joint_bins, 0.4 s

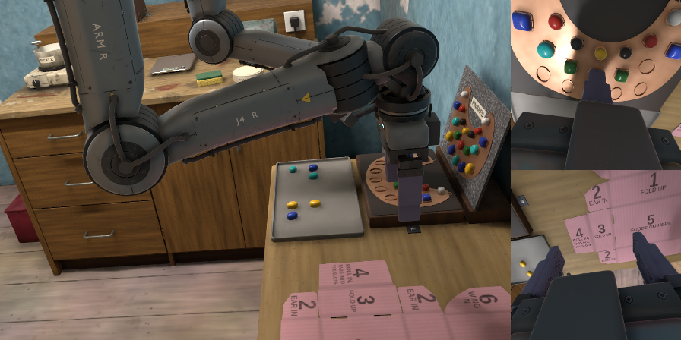R joints -10 4 -15 115 5 -104 10, 360 -172 200, 0 0 -100, 0 -100 0, 94. L joints -3 1 -16 84 -3 -81 18, 395 144 56, 1 0 -100, 0 -100 0, 0. Torso joints 727. Base. Camera 247 -813 609, -13 87 -48, 99 7 -13

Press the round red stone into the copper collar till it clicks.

128 128 128 127 128 128 128 255 121 129 134 151 123 112 123 73 128 128 128 128
